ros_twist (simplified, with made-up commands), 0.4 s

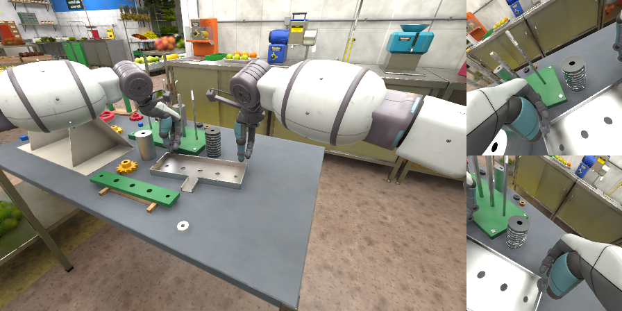R 792 270 58, -19 0 -98, 96 22 -18, 12, tips 22 41 152, 30 73 154, 5 74 154. L 739 522 48, -16 -8 -98, -96 -21 17, 4, tips 22 -47 151, 30 -69 152, 6 -73 153. Base. Head 27 32. Camera 272 41 404, 76 38 -53, 45 -89 0

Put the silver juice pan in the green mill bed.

right_twist: {linear: {x: 0.001, y: 0.014, z: -0.016}, angular: {x: 0.00, y: 0.00, z: 0.00}}
right_gripper: {position: 0.015}
right_thumb: {thumb_x: 0.000, thumb_y: -0.005, thumb_z: 0.005}
right_index: {index_x: 0.000, index_y: 0.007, index_z: 0.003}
right_middle: {middle_x: -0.001, middle_y: 0.007, middle_z: 0.003}
left_twist: {linear: {x: 0.000, y: 0.000, z: 0.000}, angular: {x: 0.00, y: 0.00, z: 0.00}}
left_gripper: {position: 0.014}
left_thumb: {thumb_x: -0.005, thumb_y: 0.047, thumb_z: 0.019}
left_index: {index_x: 0.000, index_y: -0.035, index_z: 0.013}
left_middle: {middle_x: 0.000, middle_y: -0.017, middle_z: 0.008}
cmd_vel: {linear: {x: 0.000, y: 0.000}, angular: {z: 0.000}}
head: {pan: 0.00, tilt: 0.00}
